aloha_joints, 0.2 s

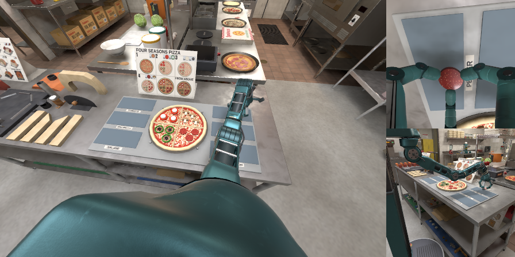R joints -3 54 57 -14 -73 -160, 701 10 56, 0 0 -100, -95 30 0, 36, tips 0 -27 136, 23 13 135, -22 13 135. Torso joints 626. Base. Head 25 55. Camera 96 30 650, 52 25 -82, 43 -90 0
[-0.058, 0.938, 0.994, -0.244, -1.270, -2.788, 0.24, 0.000, -0.027, 0.136, 0.023, 0.013, 0.135, -0.022, 0.013, 0.135, 0.626, 0.000, 0.000, 0.000, 0.441, 0.959]

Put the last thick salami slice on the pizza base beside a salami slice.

[-0.108, 0.821, 1.275, -0.223, -1.439, -2.837, 0.15, 0.000, -0.025, 0.135, 0.018, 0.012, 0.134, -0.019, 0.011, 0.133, 0.626, 0.000, 0.000, 0.000, 0.440, 0.959]
